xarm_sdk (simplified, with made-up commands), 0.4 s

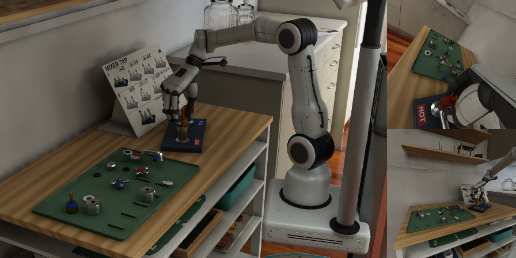R 521 -160 114, -2 0 -100, 57 82 -1, 27, tips 20 39 177, 33 89 178, 9 87 178, -14 57 92, -30 56 83. Base. Camera 106 1601 857, 19 -90 -40, -98 -21 1
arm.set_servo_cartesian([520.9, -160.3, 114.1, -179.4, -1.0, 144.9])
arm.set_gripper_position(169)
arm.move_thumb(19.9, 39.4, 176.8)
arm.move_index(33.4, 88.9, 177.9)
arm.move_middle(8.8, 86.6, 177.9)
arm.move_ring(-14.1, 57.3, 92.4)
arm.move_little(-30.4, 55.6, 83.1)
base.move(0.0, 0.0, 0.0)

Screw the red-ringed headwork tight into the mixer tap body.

arm.set_servo_cartesian([519.0, -161.1, 114.6, -179.7, 0.1, 106.8])
arm.set_gripper_position(69)
arm.move_thumb(23.3, 57.4, 172.7)
arm.move_index(32.5, 80.4, 175.9)
arm.move_middle(8.5, 77.2, 174.5)
arm.move_ring(-14.0, 57.7, 85.7)
arm.move_little(-29.1, 56.8, 78.0)
base.move(0.0, 0.1, 0.0)
